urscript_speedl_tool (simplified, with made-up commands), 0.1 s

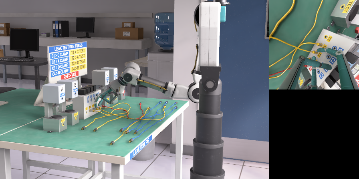R -196 507 2202, -63 73 28, -67 -68 29, 49, tips 0 53 154, 17 10 199, -17 10 200. Base. Camera 562, 0 18 98, 100 0 0

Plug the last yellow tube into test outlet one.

speedl(in_tool([0.187, -0.075, -0.115, -0.01, 0.43, -0.44]), a=5)
rq_move(184)
set_thumb([0.000, 0.000, 0.000])
set_index([0.000, 0.000, 0.000])
set_middle([0.000, 0.000, 0.000])
set_base([0.000, 0.000, 0.00])
